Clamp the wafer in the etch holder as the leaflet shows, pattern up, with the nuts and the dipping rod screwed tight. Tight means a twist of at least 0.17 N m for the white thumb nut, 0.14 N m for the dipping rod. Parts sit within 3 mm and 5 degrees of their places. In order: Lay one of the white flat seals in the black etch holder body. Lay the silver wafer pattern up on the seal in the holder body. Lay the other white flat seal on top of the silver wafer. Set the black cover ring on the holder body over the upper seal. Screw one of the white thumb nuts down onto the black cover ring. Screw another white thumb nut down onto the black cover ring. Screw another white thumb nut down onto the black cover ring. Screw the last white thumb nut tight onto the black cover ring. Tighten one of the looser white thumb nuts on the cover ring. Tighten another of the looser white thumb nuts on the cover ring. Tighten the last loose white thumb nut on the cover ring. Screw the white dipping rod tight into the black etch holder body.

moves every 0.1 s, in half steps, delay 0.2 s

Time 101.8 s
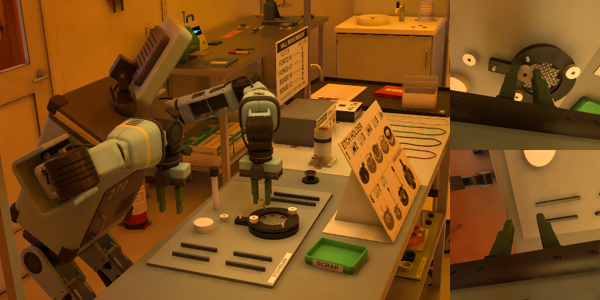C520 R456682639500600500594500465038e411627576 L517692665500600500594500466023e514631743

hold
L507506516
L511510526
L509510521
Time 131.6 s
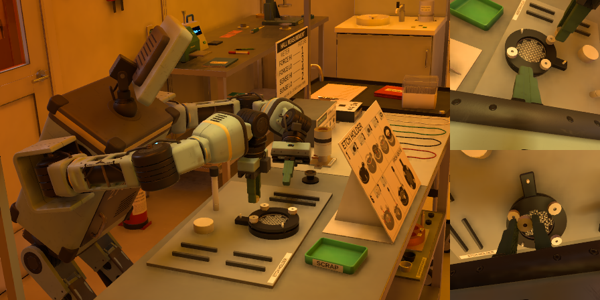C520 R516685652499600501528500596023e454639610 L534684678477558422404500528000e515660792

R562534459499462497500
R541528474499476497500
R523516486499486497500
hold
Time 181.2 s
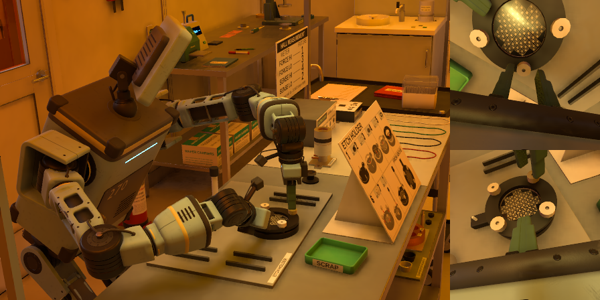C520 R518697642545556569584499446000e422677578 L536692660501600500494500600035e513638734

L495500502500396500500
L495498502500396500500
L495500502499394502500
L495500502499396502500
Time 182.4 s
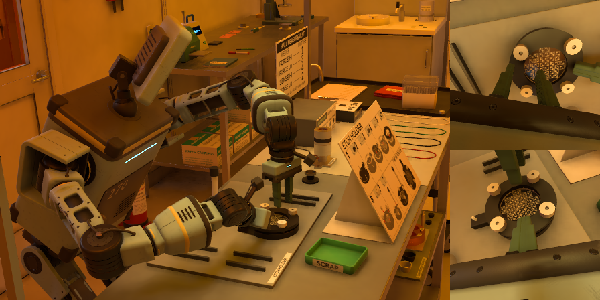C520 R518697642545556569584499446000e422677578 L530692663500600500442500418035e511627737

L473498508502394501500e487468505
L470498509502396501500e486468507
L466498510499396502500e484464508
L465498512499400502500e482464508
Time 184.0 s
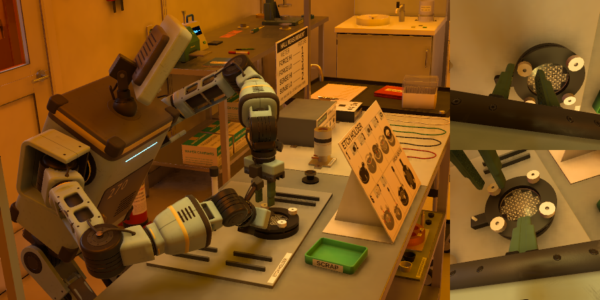C520 R518697642545556569584499446000e422677578 L519695669500600500568500427035e508618743

L502508501
hold
hold
L501500498
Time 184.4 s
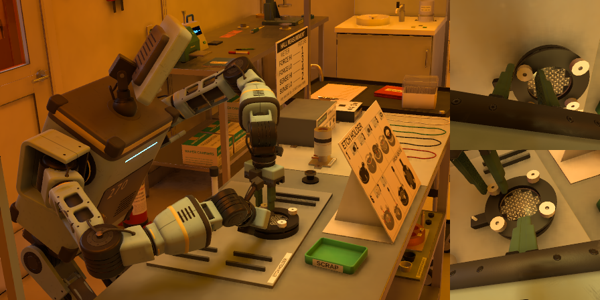C520 R518697642545556569584499446000e422677578 L519697669500600500569500427035e509619742

hold
hold
L503500499500500500465
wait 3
L501500498500526500500
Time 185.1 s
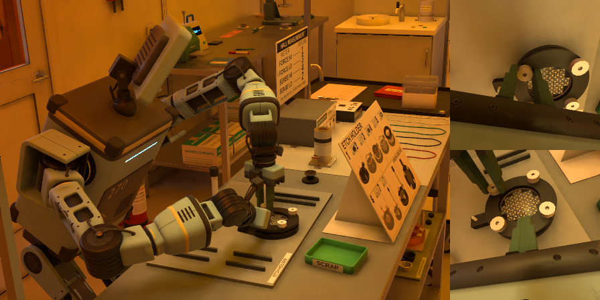C520 R518697642545556569584499446000e422677578 L519697669500600500569500427023e509619742

L501500498500570500500
L501500498500600500500
L501500498501610498500
L501500498501612498500
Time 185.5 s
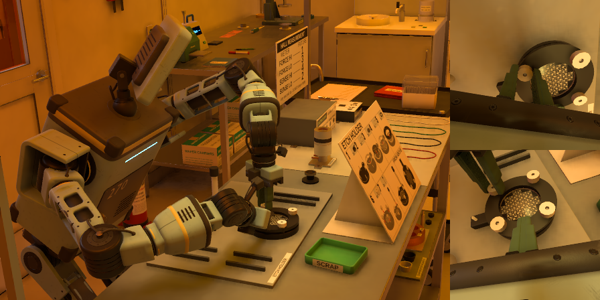C520 R518697642545556569584499446000e422677578 L519697669500600500540500408023e511623743

L503500499500612500500e508518506
L503500499500612500500
L503500499500612500500
L503500499500612500500
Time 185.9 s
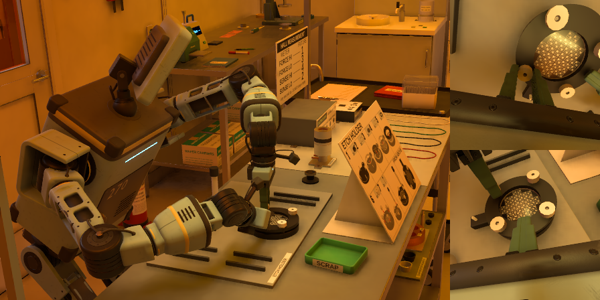C520 R518697642545556569584499446000e422677578 L519697669500600500467500405023e513626744

L503500499500612500500
L503500499498612499500e507516505
L503500499498612499500
L503500499501612498500
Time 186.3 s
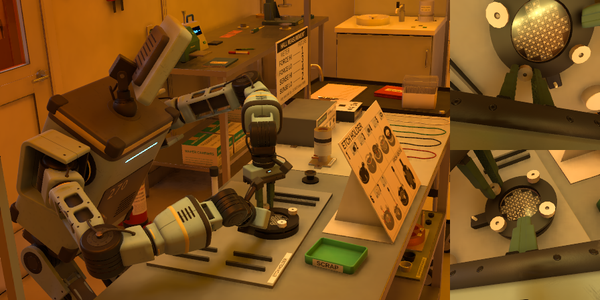C520 R518697642545556569584499446000e422677578 L519697669500600500404500472023e515632745

L503500499501612498500e504512502
L503500499498614499500
L503500499498614499500
L500500500499614497500
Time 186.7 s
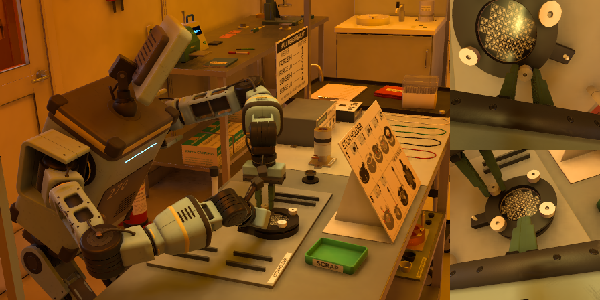C520 R518697642545556569584499446000e422677578 L519697669500600500410500544023e516635746

L500500500499614497500e502506501
L500500500500614500500
L501500498500616500500
L503500499500616500500
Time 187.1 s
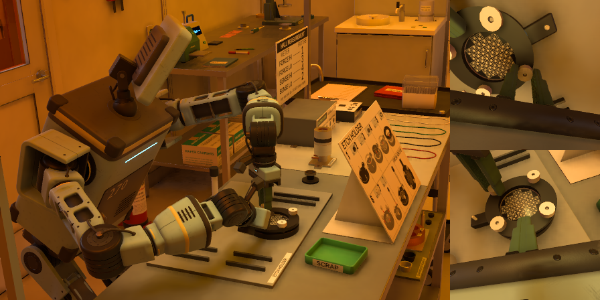C520 R518697642545556569584499446000e422677578 L519697669500600500483500599023e517638746

L503500499500616500500
L500502500500588500500e501504503
L500502500498544499500
hold
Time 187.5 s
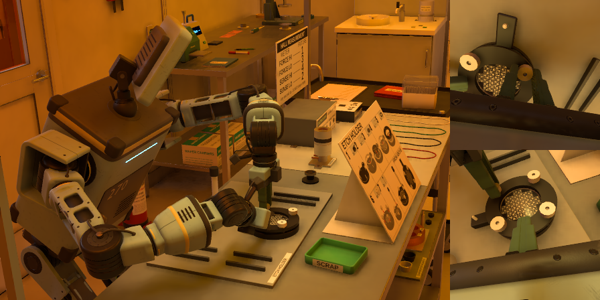C520 R518697642545556569584499446000e422677578 L519697669500600500561500579023e517641746

hold
L500502500502544501500
L500502500501580498500
L500502500501560498500
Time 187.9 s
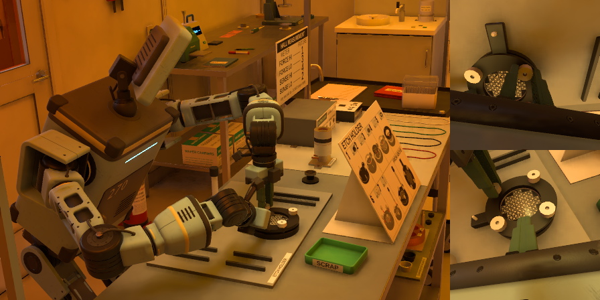C520 R518697642545556569584499446000e422677578 L519697669500600499569500572022e517641747

L501502498500524500500
hold
L501502498
L501502498500502500512
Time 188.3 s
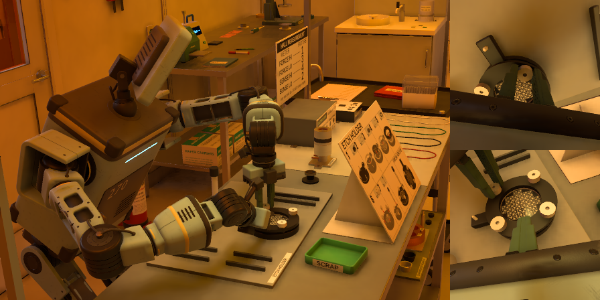C520 R518697642545556569584499446000e422677578 L519697669500600500591500542023e518642746

hold
hold
hold
L502496501
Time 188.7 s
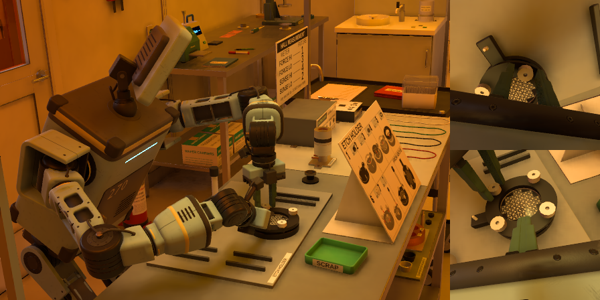C520 R518697642545556569584499446000e422677578 L519697669501600500591499541035e518642746

L500478500499496502500
L497456503499486502500
L491450507500450500500
L484454513500414500507e492456510
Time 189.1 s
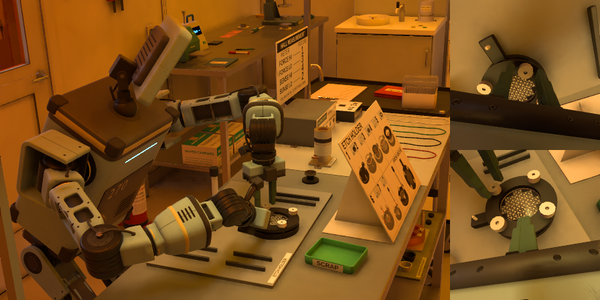C520 R518697642545556569584499446000e422677578 L519692669500600500589500545035e517640747

L479456515501398503500
L476456516501394503500
L470454520500392500500
L463450526500392500500e483444525
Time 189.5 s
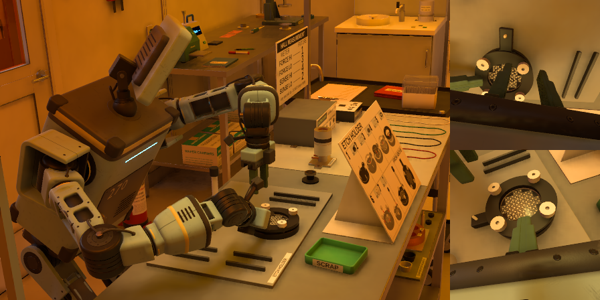C520 R518697642545556569584499446000e422677578 L514682673500600500538500592042e516632750

L449444535499398502500e476432533
L434442544499402502500e472432541
L421454554501408503500e473442545
L415474558501414503500e473450549
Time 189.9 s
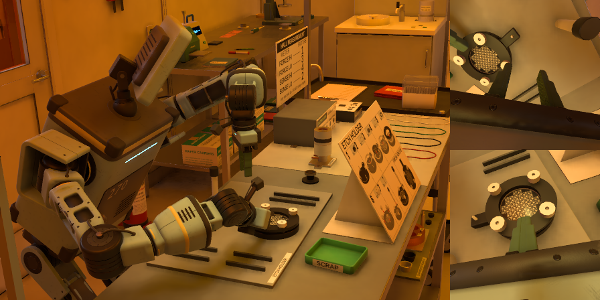C520 R518697642545556569584499446000e422677578 L505672679501600499471501596042e512622754

L427496552501432503500e484474539
L448512537499454502500e499500523
L473514519499474502500e506510511
L491508505e504506502
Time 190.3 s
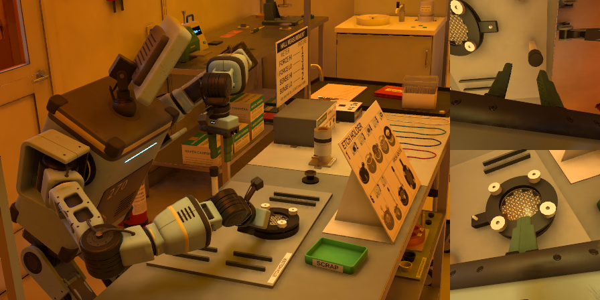C520 R518697642545556569584499446000e422677578 L488667690500600500424500564042e507611764

L498502499502500501500e502502496
hold
hold
L498506490500506500500e510516487
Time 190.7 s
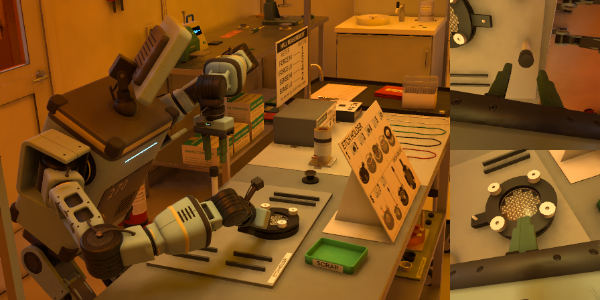C520 R518697642545556569584499446000e422677578 L485669692500600500419500559042e508613766

L492516484500510500500e517528475
L493534486500508500500
L499548493
L501538498
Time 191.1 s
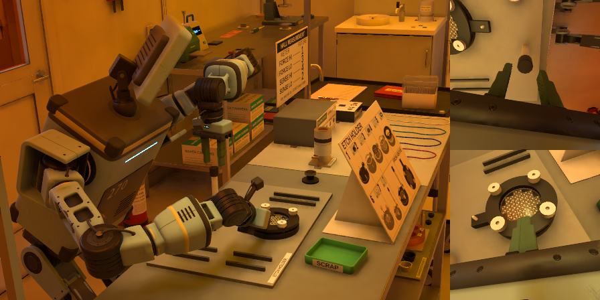C520 R518697642545556569584499446000e422677578 L484672689500600500422500563042e510617762

L502520501
L500508500
hold
hold
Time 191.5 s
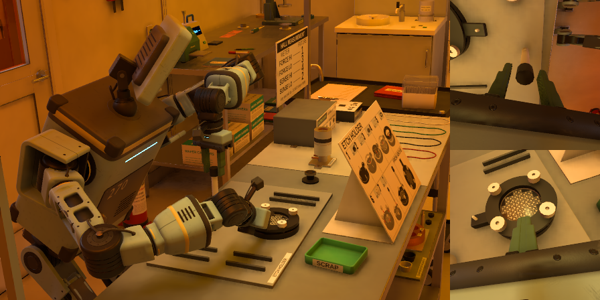C520 R518697642545556569584499446000e422677578 L484678689500600500422500563042e512619761

L503500499
hold
hold
L503500499500500500478
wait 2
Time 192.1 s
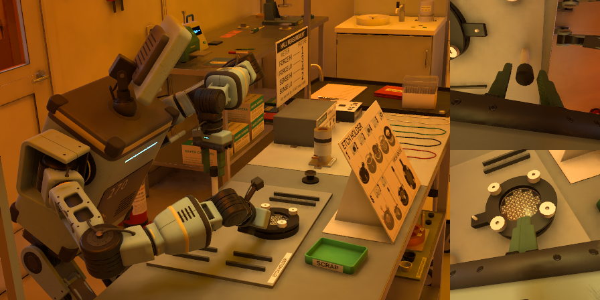C520 R518697642545556569584499446000e422677578 L484678689500600500422500563041e512619761

hold
L504488502
L507466503500500500493
L534462512500498500504
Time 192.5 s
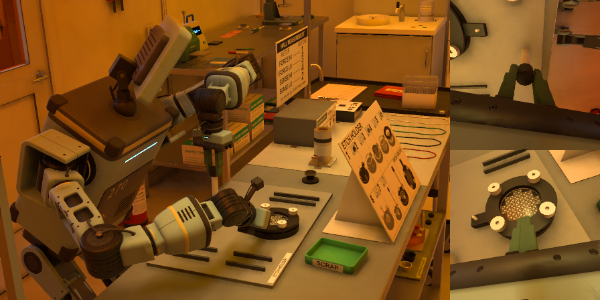C520 R518697642545556569584499446000e422677578 L484678689500600500422500563025e512619761

L575478527501496498500
L603492538500494500500e505520561
L614498543500492500500e503522560
L615498541500492500500
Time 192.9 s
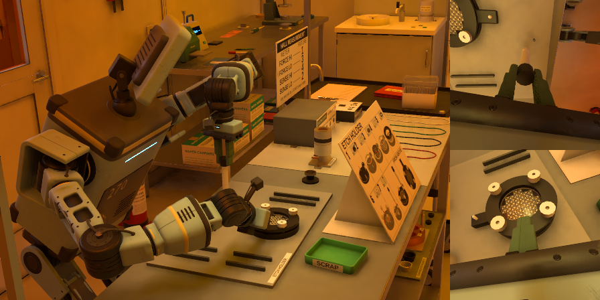C520 R518697642545556569584499446000e422677578 L498671695500600500421500561025e512621771

L617498537503492499500
L609498523503470499500
L598498504500428500500
L573496485500400500500e500488474
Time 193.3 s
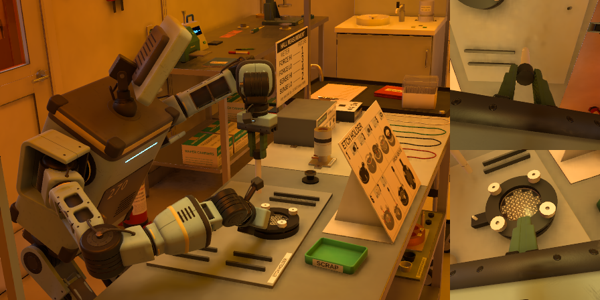C520 R518697642545556569584499446000e422677578 L522671703499600500414500551025e513626778

L544496471501392498500e495476465
L521496465501392498500e496478464
L504498463500392500500e495480465
L496498464500392500500e491476468
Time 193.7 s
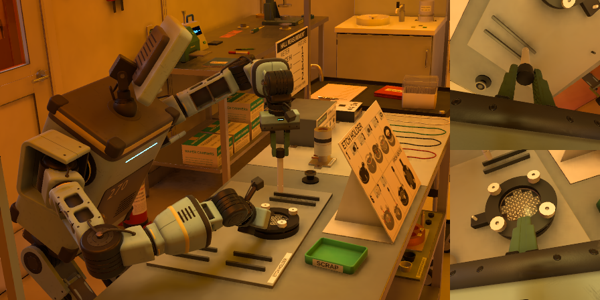C520 R518697642545556569584499446000e422677578 L533670698500600500403500475025e513623772

L489498463500392500500e489474469
L482498460500392500500e488474467
L472498454500392500500e486474462
L459498448500394500500e481470457
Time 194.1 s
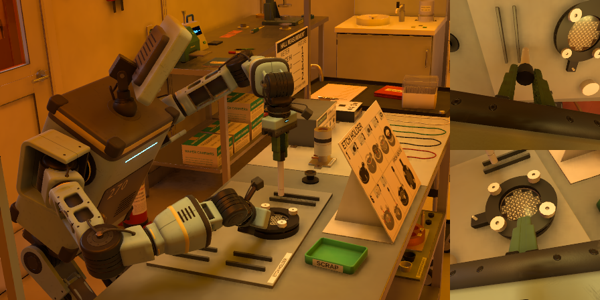C520 R518697642545556569584499446000e422677578 L531669690500600500453500412025e511617764

L447498446500398500500e476464453
L439498443499400502500e472464452
L435500443499398502500e467464448
L435500443499396502500
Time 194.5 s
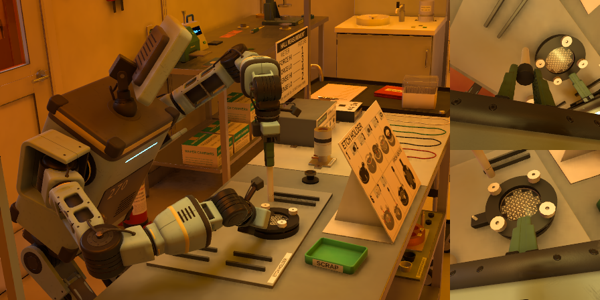C520 R518697642545556569584499446000e422677578 L520669679500600500528500404025e506610754

L434498440500394500500
L437498444500398500500
L449500455499418502500e474488457
L465500468499442502500e488498471
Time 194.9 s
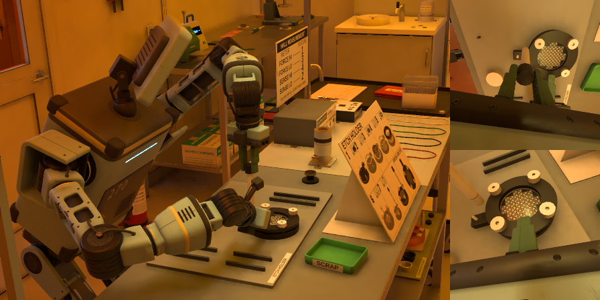C520 R518697642545556569584499446000e422677578 L506669666501600500588500452025e496602742

L485502485499470502500
hold
hold
L506504518
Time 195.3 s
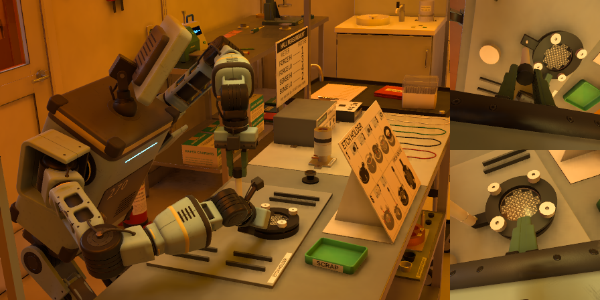C520 R518697642545556569584499446000e422677578 L501669662500600500597500477025e495602738

L509508532
L507508525
L503506508
L501508498
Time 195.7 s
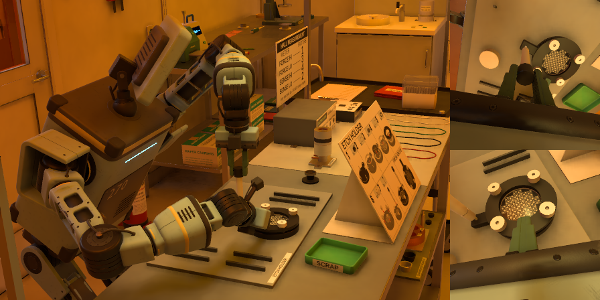C520 R518697642545556569584499446000e422677578 L502670666500600499597500477025e496602742

L501512498
L500514500
L502514501
L503510499
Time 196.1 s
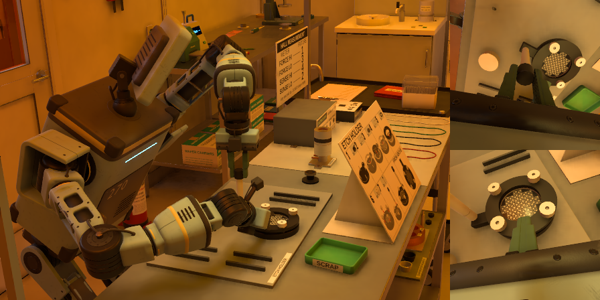C520 R518697642545556569584499446000e422677578 L502672666500600500597500477025e497602742

hold
hold
hold
L500504500500548500500
L498504499500598500500e540546508
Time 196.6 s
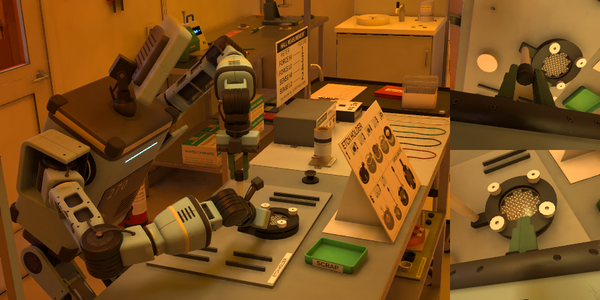C520 R518697642545556569584499446000e422677578 L502673666500600500597500477025e497602742

L500504500500618500500e555568508
L500504500500618500500
L500504500500618500500
L500504500500620500500
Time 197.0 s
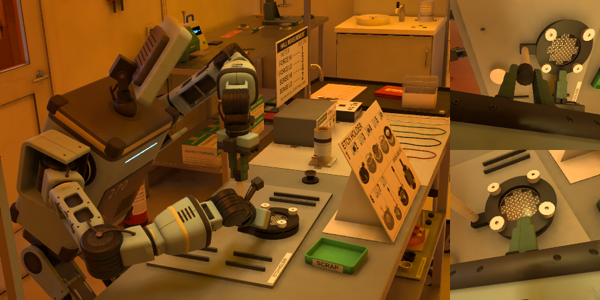C520 R518697642545556569584499446000e422677578 L502673666500600500569500428025e504610743

L500504500500620500500
L500504500500620500500
L500504500500620500500
L502504501500618500500
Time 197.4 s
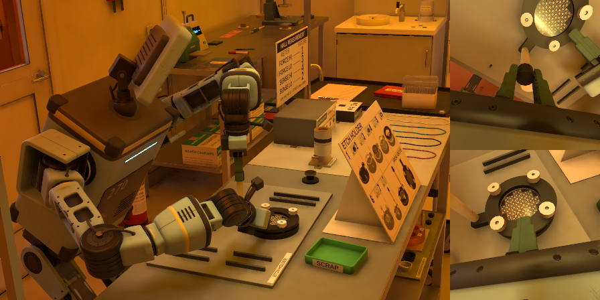C520 R518697642545556569584499446000e422677578 L502673666500600500476500403025e509620743

L502504501500612500500e508518501
L502502501500608500500e504508502
L501502498500610500500
L501502498498614499500
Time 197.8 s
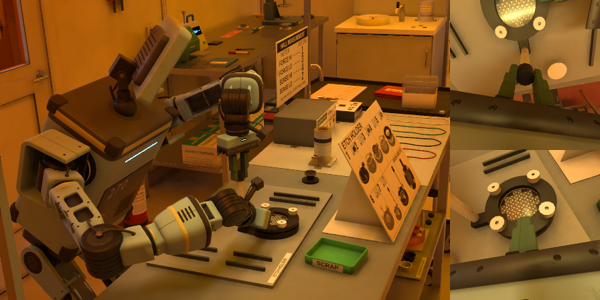C520 R518697642545556569584499446000e422677578 L502673667500600500411500454025e511624743

L503502499498616499500
L501502498500618500500e506518500
L501502498500618500500
L501502498500618500500
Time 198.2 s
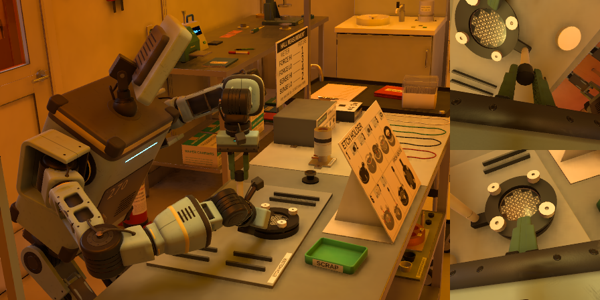C520 R518697642545556569584499446000e422677578 L502673667500600500404500527025e513628742

L501502498498618499500
L501502498498618499500
L501502498498618499500e504516500
L501502498498618499500
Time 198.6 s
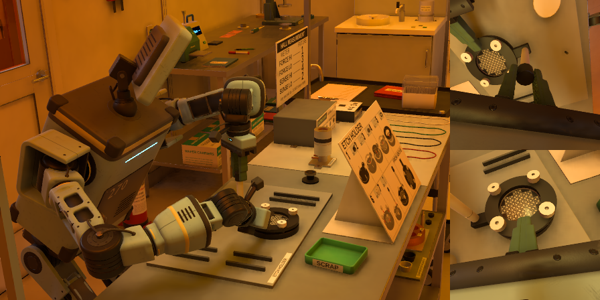C520 R518697642545556569584499446000e422677578 L502673666500600500472500596025e514634741

L501502498498618499500
L500502500498618499500
L500502500498618499500
L500502500498616499500e503512499
